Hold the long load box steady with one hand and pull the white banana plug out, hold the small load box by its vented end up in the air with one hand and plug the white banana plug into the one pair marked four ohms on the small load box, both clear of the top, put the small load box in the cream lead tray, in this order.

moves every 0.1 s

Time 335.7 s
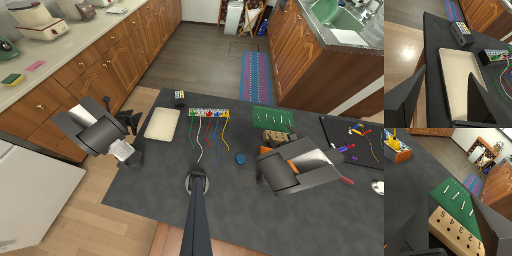C558 R598630334486532594570436532075 L431633362556546569583470452075

hold
R498498505499499497500
R496494513497496494500
R486487526494492488500
R475481540490487483500
R467479549486484479500
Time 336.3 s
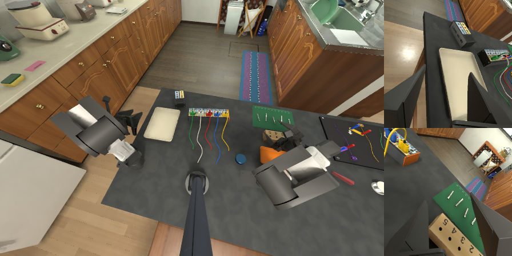C558 R592629338477536590562434542075 L431633362556546569583470452075

R463479554483483477500
R462483555482484474500
R460489553483483470500
R457495549484483468500
R456499546486482466500
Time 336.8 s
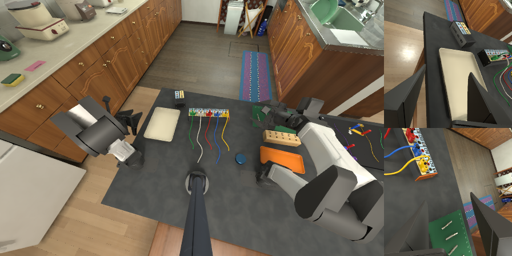C558 R573619356463557573523429567075 L431633362556546569583470452075

R453502542488481465500
R451503538491479464500
R448506534493477464500
R445508531495476463500
R443512528497475463500
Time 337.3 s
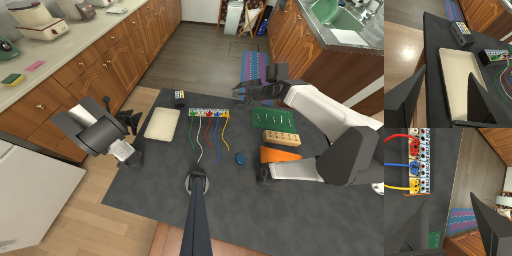C558 R550617371466575557477434572075 L431633362556546569583470452075

R441514525498474463500
R440518522500473463500
R440522519501472462500
R441526516503471462500
R442530512505471462500
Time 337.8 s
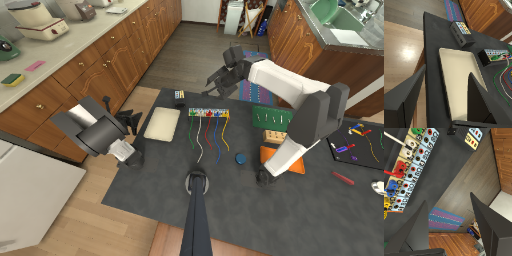C558 R524619381477583551434448555075 L431633362556546569583470452075

R443535509507470463500
R444539505509470463500
R443541505512470465500
R441541506516470467500
R443541505518471469500
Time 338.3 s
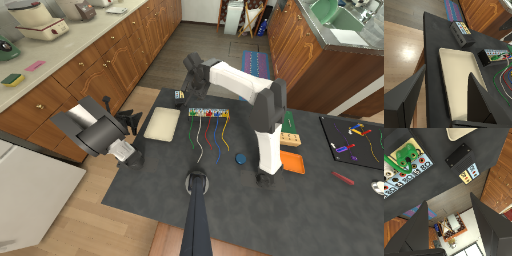C558 R499630384488583554406472521075 L431633362556546569583470452075

R447541503519473471500
R455536505518476476500
R466528506516482481500
R478517509513488487500
R488507511511493492500
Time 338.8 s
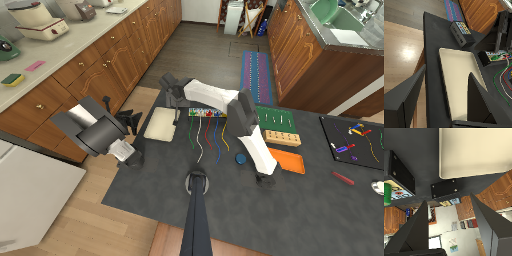C558 R483644381493578563400497492075 L431633362556546569583470452075

hold
hold
hold
R499506509501499500500
R500512510498499500500
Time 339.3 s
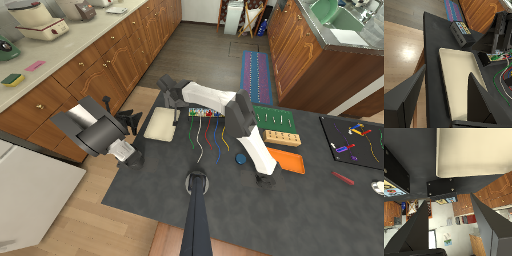C558 R482644382493574566401501488075 L431633362556546569583470452075

R502514514497498500500
R504516519
R506516523498497499500
R507515524
R504512521
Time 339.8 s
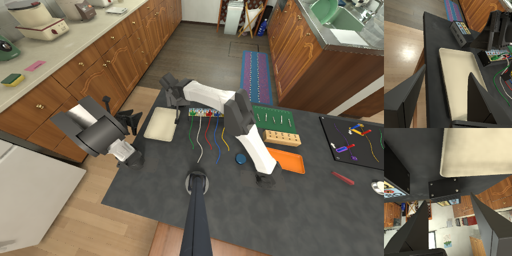C558 R484646386493576565401501488075 L431633362556546569583470452075

R500510517500496500500
hold
hold
hold
hold
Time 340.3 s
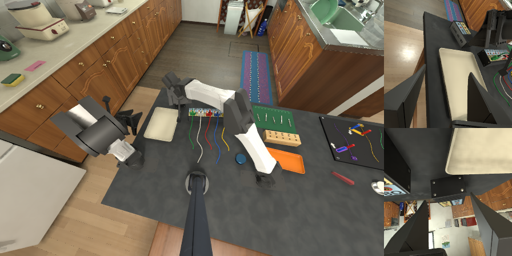C558 R486647390493576565401502486075 L431633362556546569583470452075

R496511509500499501500
R496516512
R496522517
R496528520499500501500
R497530522
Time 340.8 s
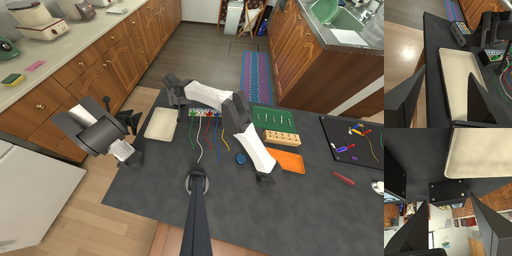C558 R485651393493576565401502486075 L431633362556546569583470452075

R496529522500500502500
R496525519500500502500
R495520515500500502460
R494513512501499502460
R494508509501499502460
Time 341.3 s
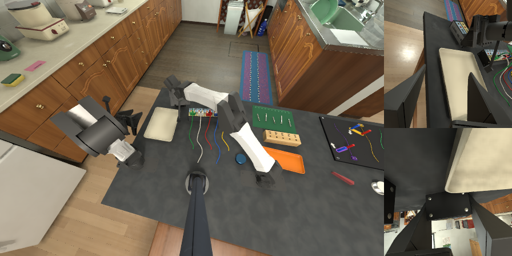C558 R485657397493576564401502487065 L431633362556546569583470452075

R497508507501499501490
R497508507501499501490
R497508507501500501490
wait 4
R496489505504499501509
R495471503508499502500
R494455503511500503500
R494438504515500504500
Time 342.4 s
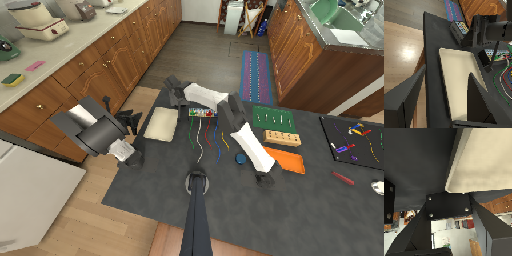C558 R484656396492576565401502487065 L431633362556546569583470452075

R495421504518501505500
R494407503520501506500
R496401499519502506500
R500404494
R504412490515504505500
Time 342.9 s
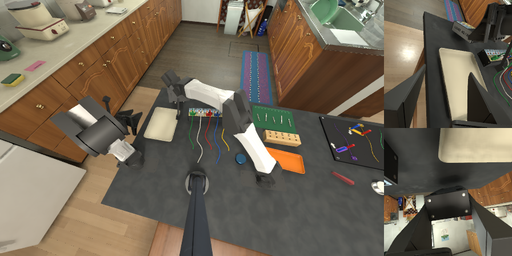C558 R483642394491570571401502486065 L431633362556546569583470452075

R507423487513504504500
R508436487511505504500
R507448490
R505457495
R504462499
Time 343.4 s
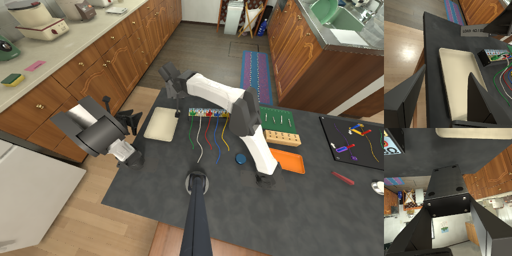C558 R484629389491566574401502487065 L431633362556546569583470452075

R504465502508504504500
hold
R502464503
R502463503508503505490
R506455503507500504500
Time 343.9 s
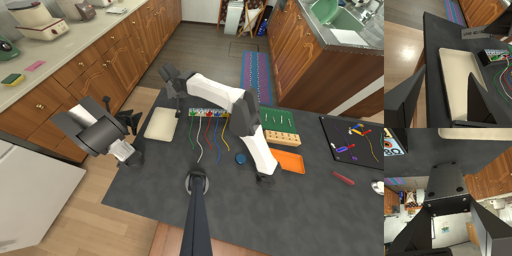C558 R485630389492567574401503487065 L431633362556546569583470452075

R511446503505497502500
R523432496503493498500
R535418488500489495500
R547411479498486493500
R559412471497484491500
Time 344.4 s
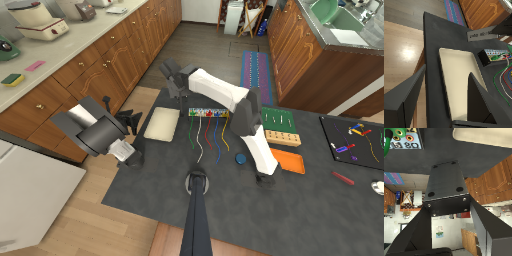C558 R491624386493572570402510480065 L431633362556546569583470452075

R566417463496483491500
R567425458496481491500
R566439453494480490500
R565454450492479489500
R565465449491479489500
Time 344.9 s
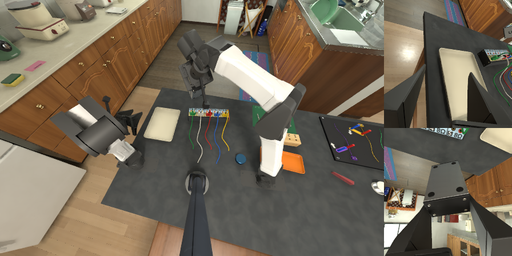C558 R512602374490577563409518463065 L431633362556546569583470452075

R565472448490479489500
R567476447490479490500
R568479446490478491500
R569486446490478492500
R569495445489477493500
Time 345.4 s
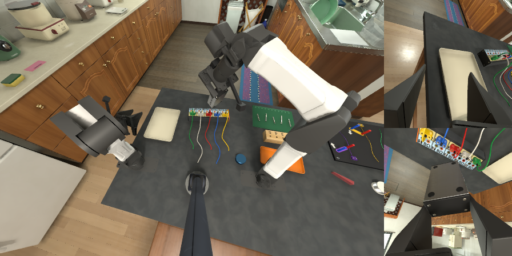C558 R535598357489586549421523443065 L431633362556546569583470452075

R566508447487477493500
R562520451486476493500
R553533460485476495500
R543545471485475497500
R533557481483475499500
